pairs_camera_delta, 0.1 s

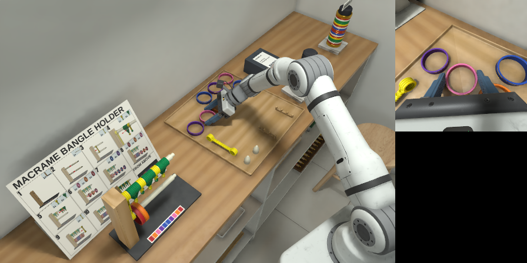R 42 -65 1365, -71 47 53, -2 -76 65, 67. Base. Camera 1015, 0 -65 -76

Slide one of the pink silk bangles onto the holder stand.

position x=+0 y=-2 z=-2 grip=-10 | base forward=+0 left=+0 turn_left=+0.0
